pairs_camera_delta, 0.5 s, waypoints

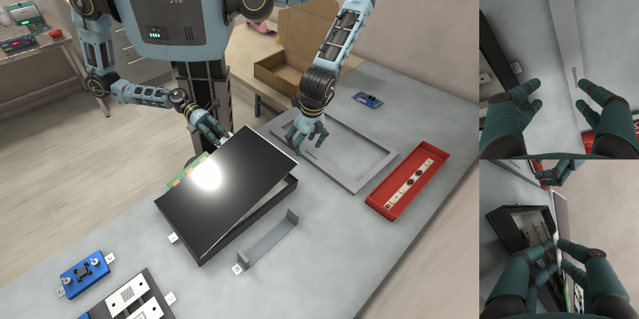R -54 -62 779, 68 64 -36, -18 -33 -93, 0, tips 19 -9 130, 19 4 129, -19 8 130, -19 -4 130. L 205 -47 779, 7 63 77, 91 -36 21, 54, tips 19 35 131, 19 -35 131, -19 -35 131, -19 35 131. Base. Camera 645, -3 -64 -76

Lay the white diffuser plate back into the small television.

R: position x=+7 y=+36 z=+44 rotation rx=-7.2 ry=-8.2 rz=+6.8 thumb thumb_x=+0 thumb_y=+20 thumb_z=-11 index index_x=+0 index_y=-14 index_z=-6 middle middle_x=+0 middle_y=-30 middle_z=-21 ring ring_x=+0 ring_y=+24 ring_z=-16 | L: position x=+32 y=-2 z=+37 rotation rx=-0.3 ry=-8.7 rz=-11.5 thumb thumb_x=+0 thumb_y=+0 thumb_z=+0 index index_x=+0 index_y=+0 index_z=+0 middle middle_x=+0 middle_y=+0 middle_z=+0 ring ring_x=+0 ring_y=+0 ring_z=+0 | base forward=+0 left=+0 turn_left=+0.0
